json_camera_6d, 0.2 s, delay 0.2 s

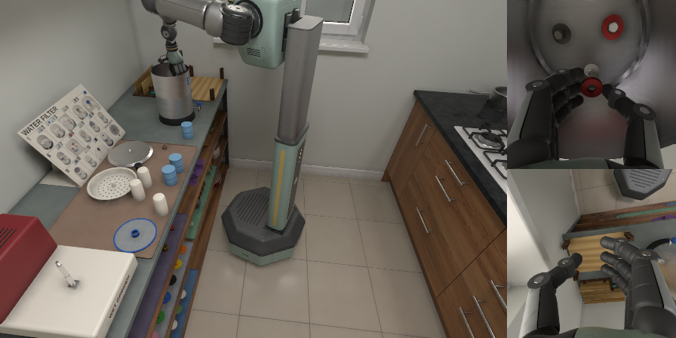R -118 -816 1690, -3 75 67, -17 65 -74, 25, tips 0 -23 145, 23 21 147, 0 21 146, -23 20 146. L -412 -498 1559, 0 74 68, -75 -44 49, 27, tips 0 24 145, 23 -20 147, 0 -21 147, -23 -18 146. Base. Camera 1723, 3 -75 -66
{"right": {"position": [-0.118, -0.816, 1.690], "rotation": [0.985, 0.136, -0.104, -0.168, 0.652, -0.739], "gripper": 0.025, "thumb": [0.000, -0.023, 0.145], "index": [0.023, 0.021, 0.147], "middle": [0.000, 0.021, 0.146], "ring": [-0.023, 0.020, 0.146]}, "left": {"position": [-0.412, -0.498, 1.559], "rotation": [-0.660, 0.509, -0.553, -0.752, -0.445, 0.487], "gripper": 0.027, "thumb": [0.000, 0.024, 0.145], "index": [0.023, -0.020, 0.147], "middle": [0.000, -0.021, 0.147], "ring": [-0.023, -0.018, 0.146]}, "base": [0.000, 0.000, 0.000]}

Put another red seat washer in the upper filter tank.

{"right": {"position": [-0.117, -0.816, 1.691], "rotation": [0.985, 0.136, -0.104, -0.169, 0.652, -0.739], "gripper": 0.025, "thumb": [0.000, -0.022, 0.145], "index": [0.023, 0.021, 0.147], "middle": [0.000, 0.021, 0.146], "ring": [-0.023, 0.021, 0.146]}, "left": {"position": [-0.411, -0.490, 1.565], "rotation": [-0.658, 0.510, -0.554, -0.753, -0.447, 0.483], "gripper": 0.012, "thumb": [0.000, 0.021, 0.145], "index": [0.023, -0.020, 0.147], "middle": [0.000, -0.018, 0.146], "ring": [-0.023, -0.018, 0.146]}, "base": [0.000, 0.000, 0.000]}
